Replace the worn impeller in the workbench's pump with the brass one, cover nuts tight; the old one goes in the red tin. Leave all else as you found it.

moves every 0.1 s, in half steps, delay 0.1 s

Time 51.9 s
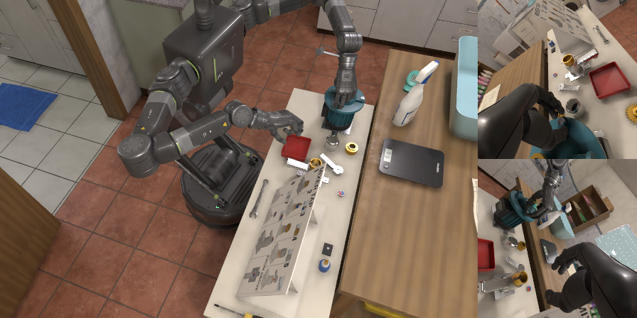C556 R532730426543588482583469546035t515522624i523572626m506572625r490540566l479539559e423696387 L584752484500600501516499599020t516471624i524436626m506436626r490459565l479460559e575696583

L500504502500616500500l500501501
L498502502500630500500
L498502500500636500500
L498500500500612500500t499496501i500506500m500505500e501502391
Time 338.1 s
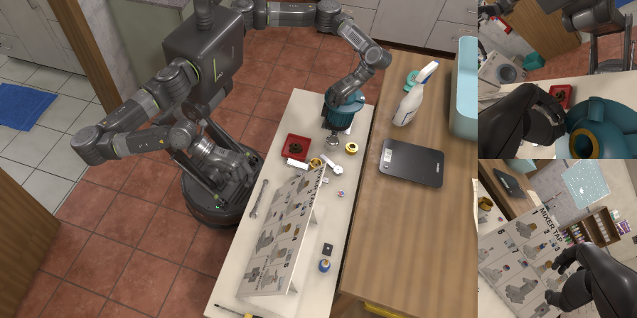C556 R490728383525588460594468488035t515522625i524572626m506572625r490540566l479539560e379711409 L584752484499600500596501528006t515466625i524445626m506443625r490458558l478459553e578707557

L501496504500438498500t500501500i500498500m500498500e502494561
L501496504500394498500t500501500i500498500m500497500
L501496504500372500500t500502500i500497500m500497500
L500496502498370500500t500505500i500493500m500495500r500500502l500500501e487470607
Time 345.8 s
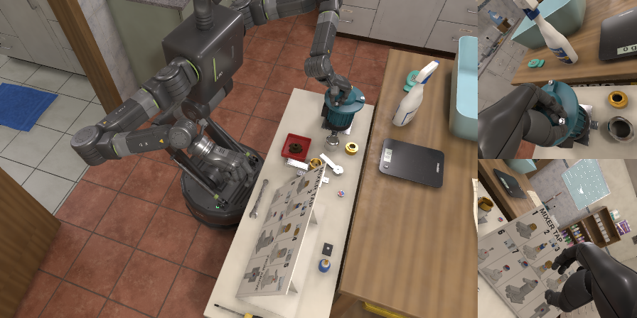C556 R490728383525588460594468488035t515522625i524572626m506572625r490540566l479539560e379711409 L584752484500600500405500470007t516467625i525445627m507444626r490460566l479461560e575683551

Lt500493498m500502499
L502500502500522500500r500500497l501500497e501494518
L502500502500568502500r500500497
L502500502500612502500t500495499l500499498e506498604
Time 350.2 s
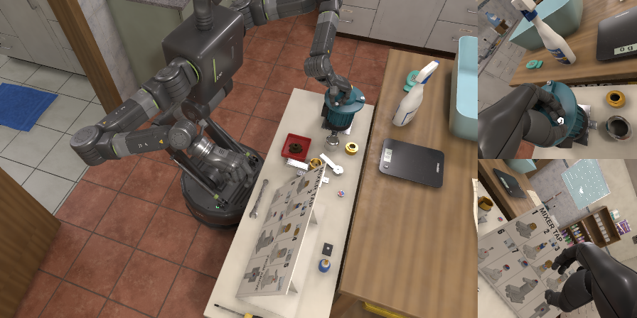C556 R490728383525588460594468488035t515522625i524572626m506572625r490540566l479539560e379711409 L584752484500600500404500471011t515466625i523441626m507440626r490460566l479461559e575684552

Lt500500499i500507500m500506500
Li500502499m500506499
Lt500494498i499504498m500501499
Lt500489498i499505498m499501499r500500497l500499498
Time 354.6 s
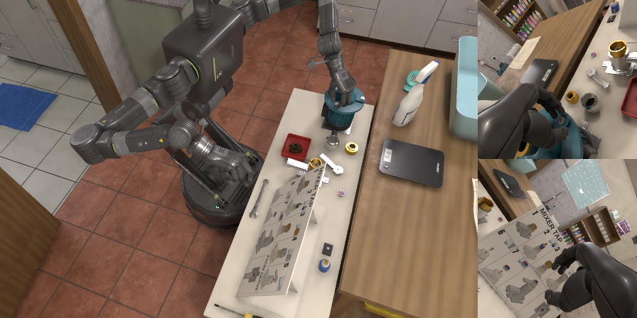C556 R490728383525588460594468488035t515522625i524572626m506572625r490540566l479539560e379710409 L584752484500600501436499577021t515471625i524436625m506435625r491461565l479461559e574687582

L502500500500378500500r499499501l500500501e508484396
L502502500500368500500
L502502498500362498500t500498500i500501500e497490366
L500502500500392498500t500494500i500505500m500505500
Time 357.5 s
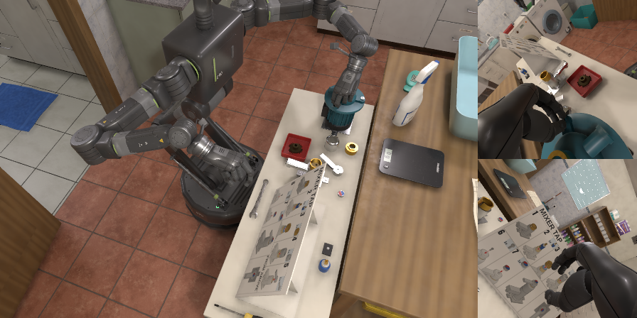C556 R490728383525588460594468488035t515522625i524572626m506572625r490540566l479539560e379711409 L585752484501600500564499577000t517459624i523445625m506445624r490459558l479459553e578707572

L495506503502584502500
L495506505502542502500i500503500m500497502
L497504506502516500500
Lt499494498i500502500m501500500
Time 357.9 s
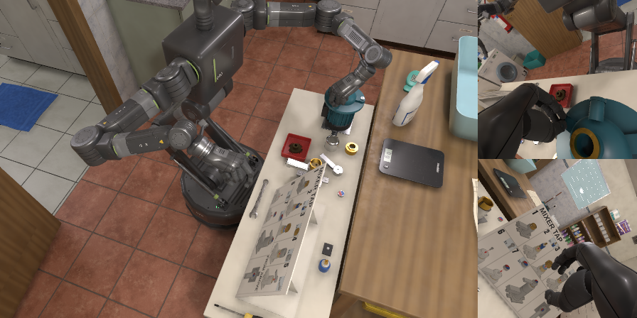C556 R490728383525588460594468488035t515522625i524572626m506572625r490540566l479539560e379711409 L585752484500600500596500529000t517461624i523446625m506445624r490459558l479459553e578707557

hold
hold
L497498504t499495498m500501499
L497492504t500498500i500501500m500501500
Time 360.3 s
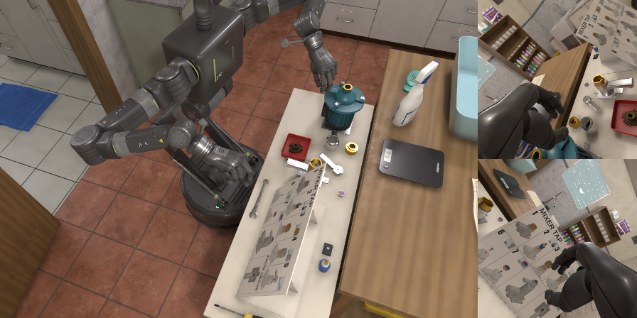C556 R490728383525588460594468488035t515522625i524572626m506572625r490540566l479539560e379711409 L566731484516597482462523589021t515472624i524435625m506435625r490460566l479461560e573695590

L502500500500500500500
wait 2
Li500499500
Lt499507501i499490502m500505496
Lt499521502i497476502m499518481
Lt500533500i495467500m499519465
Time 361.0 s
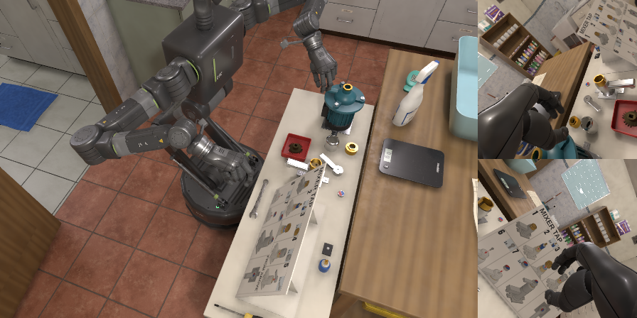C556 R490728383525588460594468488035t515522625i524572626m506572625r490540566l479539560e379711409 L566731484516597482461523589024t515473625i524432626m506436624r490460566l479461560e573695590

Lt501532497i495471496m500511461
Li494484496m501504474
Lm501502489
Lm501501494
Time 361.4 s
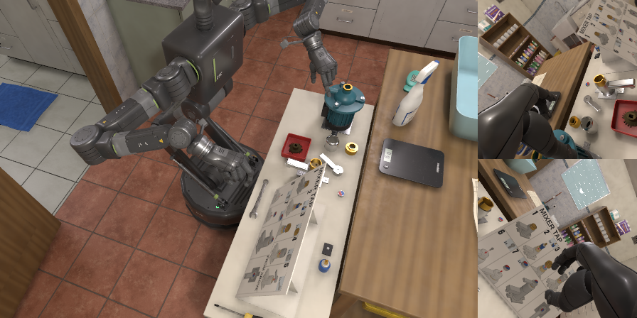C556 R490728383525588460594468488035t515522625i524572626m506572625r490540566l479539560e379711409 L566731484516597482461523589067t515509624i517398625m506455581r490460566l479461560e573695590

hold
hold
L473506492493476505500t500488502i500505502m500500499
L444512481488450512500t500485501i500511502
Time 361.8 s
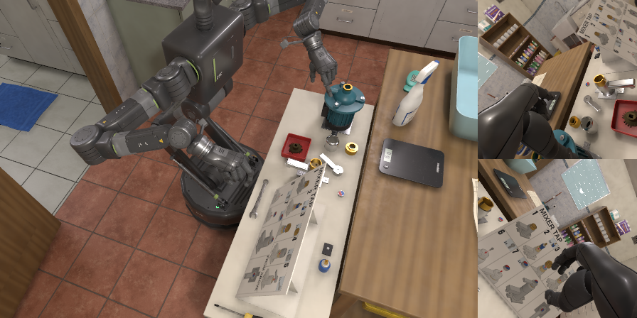C556 R490728383525588460594468488035t515522625i524572626m506572625r490540566l479539560e379711409 L566731484516597482461523589071t516512623i515395624m506456575r490460566l479461560e573695590

L414516468483426520500t500484496i500511501
L405516461480414525500t499488489i500511496
L399518460476410526500t500488484i500510491e497492275
L396518463472410526500t501490487i501512484e470502268
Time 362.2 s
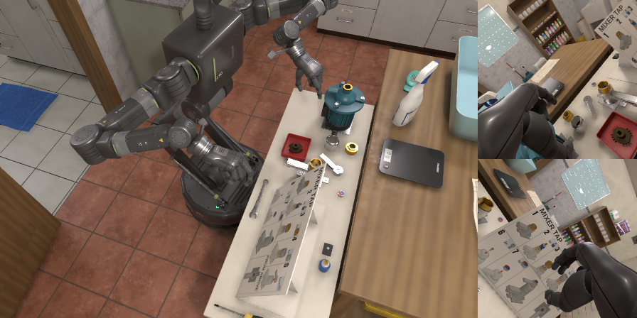C556 R490728383525588460594468488035t515522625i524572626m506572625r490540566l479539560e379711409 L553734479513597479427524564045t515492619i515409625m506456574r490460566l479461560e578694567

L408516469474422522500t501488492i501511486e448478303
L425514476481436519500t501490497i501510492e439452349
L454508487488458512500t500495499i501510497e451448411
L478504497495478507500t501496500i501505500e474470459
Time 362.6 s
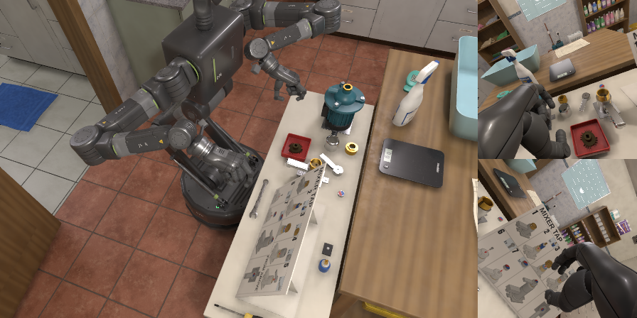C556 R490728383525588460594468488035t515522625i524572626m506572625r490540566l479539560e379710409 L535737471513594469403518516023t517478606i516425608m506456574r490460566l479461560e571690531

Lt501496500i501505500
Lt499504500i500501500
Lt499501499i500505498m500500497r500500498l500500498
Lt500499500i500502500m499500500r499500500l500501500
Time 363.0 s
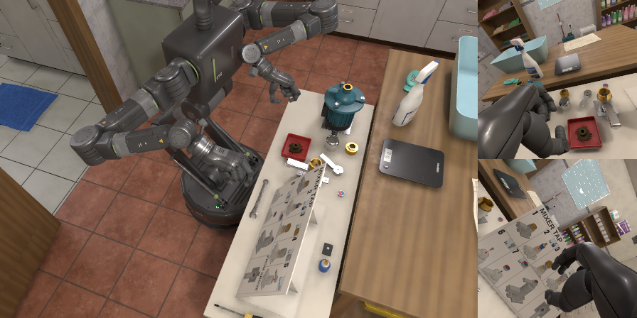C556 R490728383525588460594468488035t515522625i524572626m506572625r490540566l479539560e379710409 L533737471513594468401516506016t517475606i517432608m506456574r490460566l479461560e568687526

Lm500500501r500500501
L500498500t501499501l500500501
L500498498t500498499i500503499m500500499r500500499l501499499
Lt500498500i500501500m500499500r500499500l501500500
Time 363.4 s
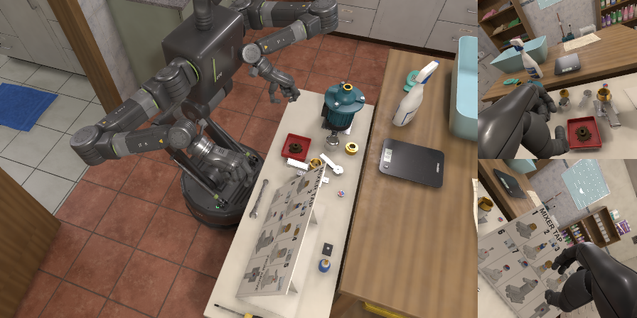C556 R490728383525588460594468488035t515522625i524572626m506572625r490540566l479539560e379711409 L532737470513594468401516506014t517474606i517433608m506457574r490460566l478461560e568687526

Lt500498499i500502499m500500499
Lt500499500i500499500m500500501r500500501
hold
B500499499
B502493495
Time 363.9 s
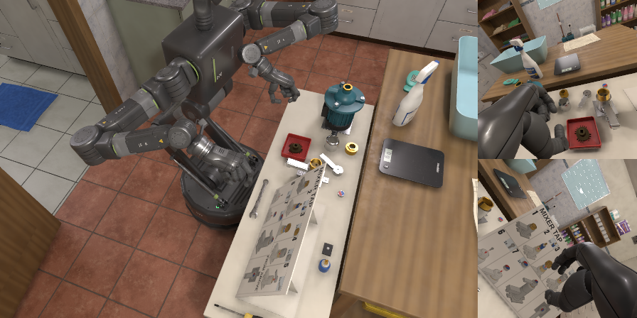C556 R490728383525588460594468488035t515522625i524572626m506572625r490540566l479539560e379711409 L532737470513594468401516506011t517472606i518434607m506457574r490460566l479461560e568687525

B505483489
B507471481
B510460473
B512451467
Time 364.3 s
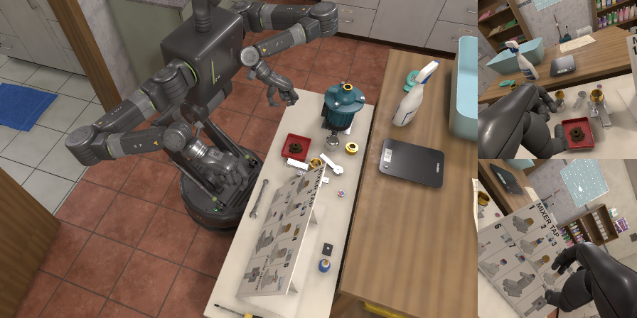C556 R485727378524588459594468486035t515522625i524572626m506572625r490540566l479539560e374711405 L530737463512594467402515509012t517472606i518434607m506456574r490460566l479461560e566687516

B513446464
L500500498 B513444463
B513444462
B512447464
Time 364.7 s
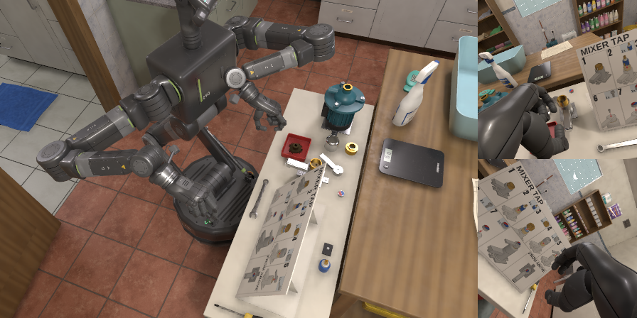C556 R462728354520588458592468476035t515522625i524572626m506572625r490540566l479539560e356711394 L515737434509594467403515519012t517472606i518434607m506456574r490460566l479461560e558687485

B511453468
B510461474
B508470480
B504482488
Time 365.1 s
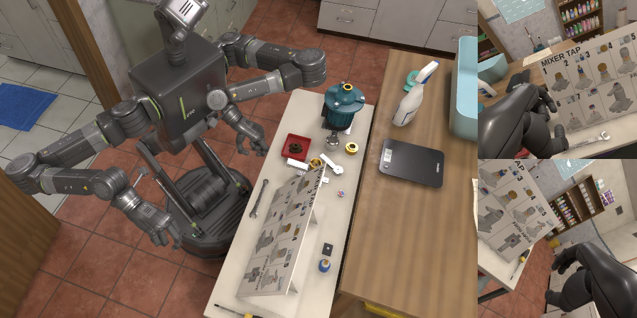C556 R439728335516588456589468468035t515522625i524572626m506572625r490540566l479539560e338710385 L500737410506594466405516528012t517472606i518434607m506456574r490460566l479461560e548687457

hold
hold
hold
hold
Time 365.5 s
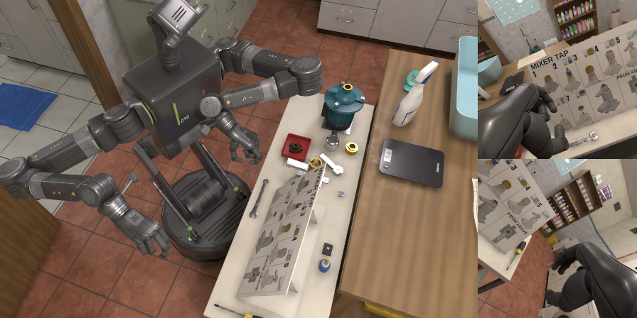C556 R434728332515588455588468466035t515522625i524572626m506572625r490540566l479539560e334710383 L497737406505594466406515530012t517472606i518434607m506456574r490460566l479461560e545687451

hold
hold
hold
hold
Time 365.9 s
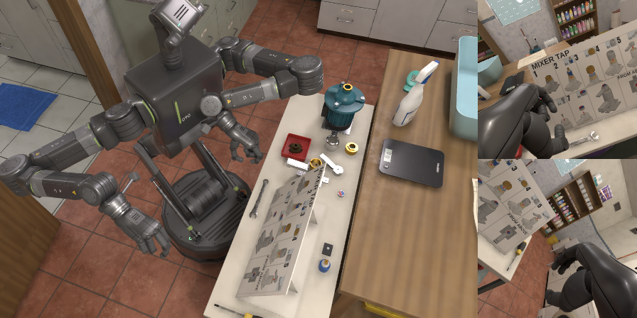C556 R434728332515588455588468466035t515522625i524572626m506572625r490540566l479539560e333711384 L496737406505594466406516530012t517472606i518434607m506456574r490460566l479461560e544687451

hold
hold
hold
L506530499506500499500e495500495
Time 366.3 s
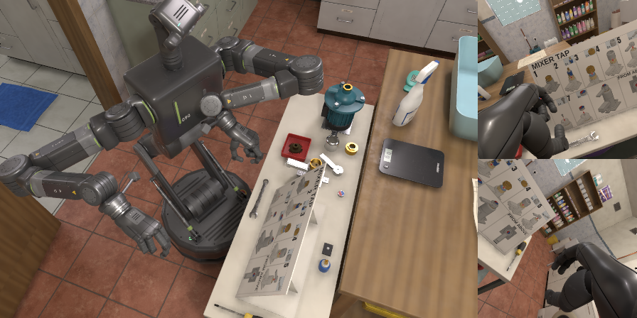C556 R435728332515588455588468466035t515522625i524572626m506572625r490540566l479539560e333710383 L497737406505594466406516530012t517472606i518434607m506456574r490460566l479461560e544687451

L510564500511500498500e495516491
L516602499517500497500e495542483
L519622497521498497500e497562479
L523634496525498496500e493570479
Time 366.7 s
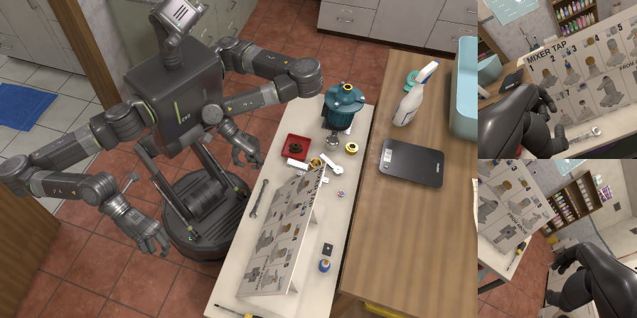C556 R434728332515588455588468466035t515522625i524572626m506572625r490540566l479539560e333711383 L498747406506596472406515530012t517472606i518434607m506456574r490460566l479461560e544690449

L523636498525498496500e491572480
L521632497523500496500e487570482
L518622499521500497500e484564483
L514600498517500497500
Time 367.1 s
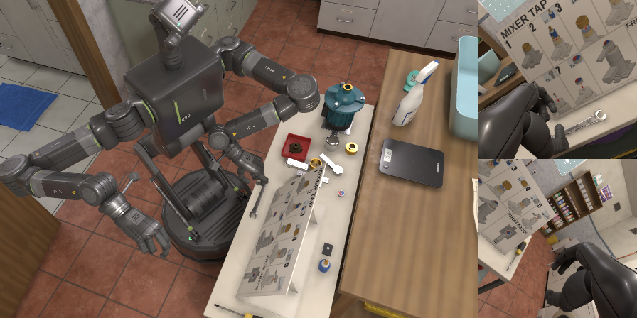C556 R434728332515588455588468466035t515522625i524572626m506572625r490540566l479539560e333710383 L502773406509599487406512531012t517472606i518434607m506456574r490460566l479461560e543703446

L512574500512500498500
L506540499506500499500
L504516501
hold
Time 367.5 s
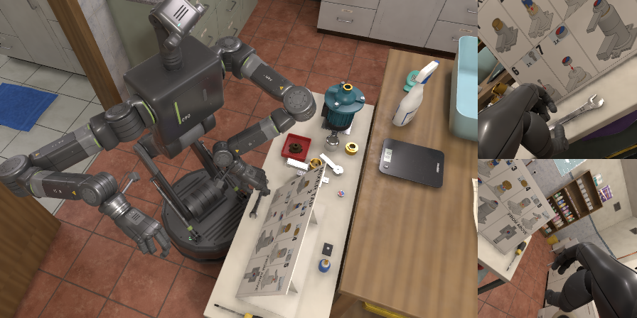C556 R434728332515588455588468466035t515522625i524572626m506572625r490540566l479539560e333711383 L504789406510599496406511533012t517472606i518434607m506456574r490460566l479461560e541711444

hold
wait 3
L502496500
hold
hold
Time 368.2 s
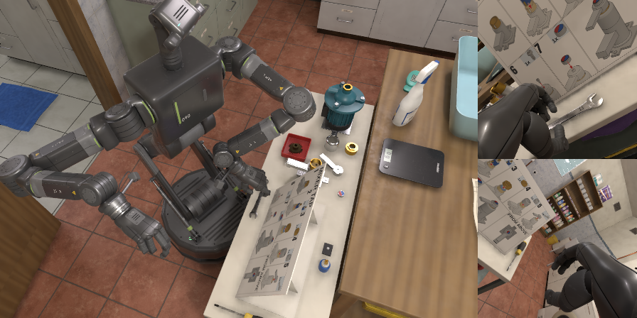C556 R434728332515588455588468466035t515522625i524572626m506572625r490540566l479539560e333711383 L504789405510599496406511533012t517472606i518434607m506456574r490460566l479461560e541712444

hold
L509516491500504500500
L515530484500506500500
L517536482500506500500
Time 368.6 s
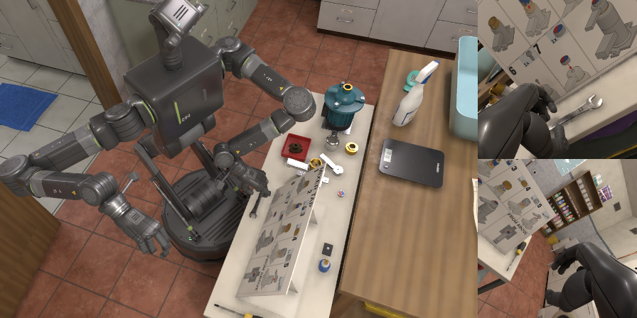C556 R434728332515588455588468466035t515522625i524572626m506572625r490540566l479539560e333711383 L505790404510599496406511534012t517472606i518434607m506456574r490460566l479461560e541712444

L510530489500504500500
L505526497
L500522500
hold
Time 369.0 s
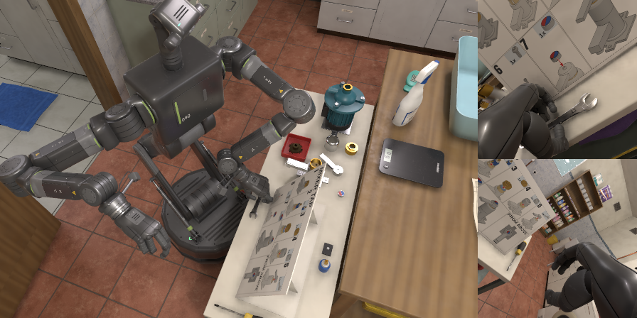C556 R434728332515588455588468466035t515522625i524572626m506572625r490540566l479539560e333711383 L507796402510599496407511536012t517472606i518434607m506456574r490460566l479461560e541715445

hold
Lt501501502
L504504501t501502502
hold
Lt501502502
hold
Lt502502503
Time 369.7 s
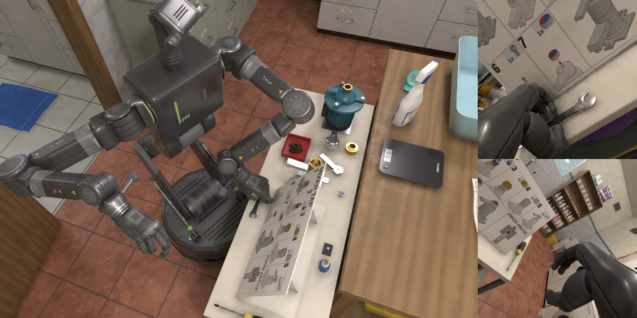C556 R434728332515588455588468466035t515522625i524572626m506572625r490540566l479539560e333711383 L507797402510599496407510536011t517471605i518434607m506456574r490460566l479461560e541716445

L502502502
Lt501496502i500504501
L502502500t500496501
Lt500496500i500505500
Li501506500
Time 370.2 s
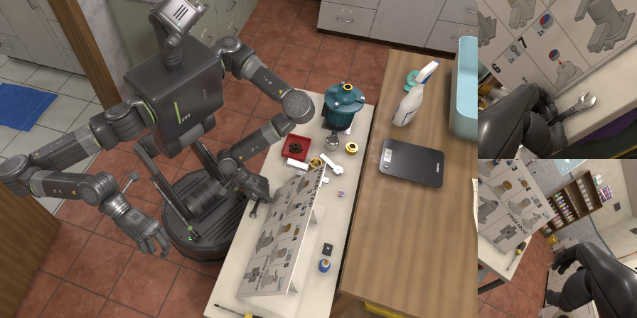C556 R434728332515588455588468466035t515522625i524572626m506572625r490540566l479539560e333711383 L506797402510599496407510536006t517468606i518437608m506457574r490460566l479461560e541716445

hold
Lt500499501
Lt501499499i501504498r500500499
Lm500500498r500500498l500499499
Lt501497499i501505498l500499498
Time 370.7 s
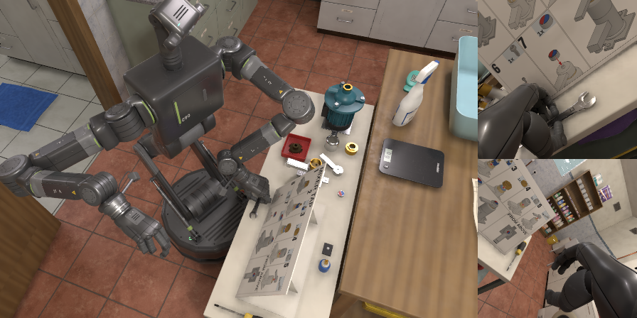C556 R434728332515588455588468466035t515522625i524572626m506572625r490540566l479539560e333711383 L507797402510599496407511536002t517467606i519442608m506457574r490460566l479461560e541716445

Lm500500498r500500498
Lm500500498l500500498
Li500504498
Lr500499499
Lm500500499r500499499
L502500502r500499499l500500499
L502498502m500500498r500500499
L502494502r500500499
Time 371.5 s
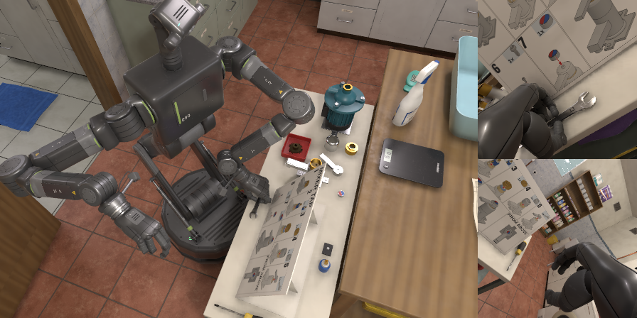C556 R434728332515588455588468466035t515522625i524572626m506572625r490540566l479539560e333711383 L507797402510599496407511536002t518466606i518442608m506456570r490459563l479461557e541716445

L502492502r500500499
L502488500l500499499
L502484500t500497498m500500499r500500499
L500478500t500496498i501505498
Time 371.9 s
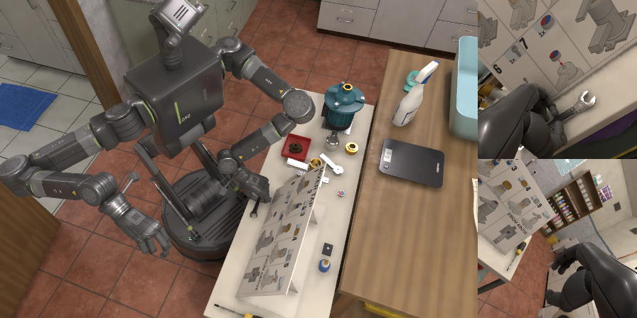C556 R434728332515588455588468466035t515522625i524572626m506572625r490540566l479539560e333711383 L507796402510599496407511536002t518466606i518443608m506456569r490459562l478460556e541715445

L500476502r500500499
Lm500500499r500499499l501500499
L502492500r499499498
Lm500499498l500500499
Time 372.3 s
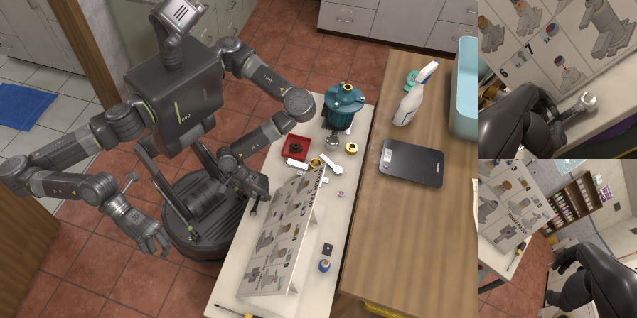C556 R434728332515588455588468466035t515522625i524572626m506572625r490540566l479539560e333711383 L507792402510599496407511536002t518466606i519443608m506456568r490459560l478460555e541713445

Lr500500498l500500499
L502498502t499497498i500504498r500500499
L502482502t499498499
L502454502i501503499m500501501r500500501l500500501
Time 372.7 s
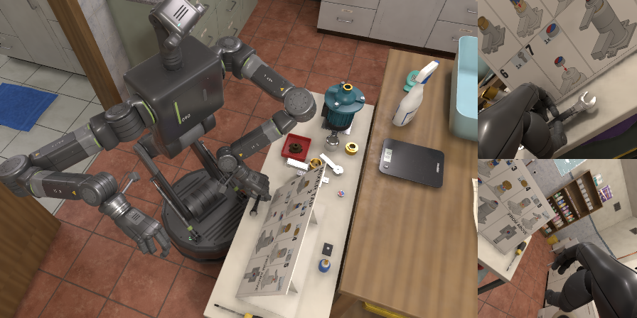C556 R434728332515588455588468466035t515522625i524572626m506572625r490540566l479539560e333711383 L507792402510599496407511536002t518466606i518443609m506455566r490458559l478460553e542713445

L502424500m500501502r500500502
L502404500
L500396502t500499499i500502499m500500502r500500502l501501502e511436510
L500390502m500500502r500501502e508430511
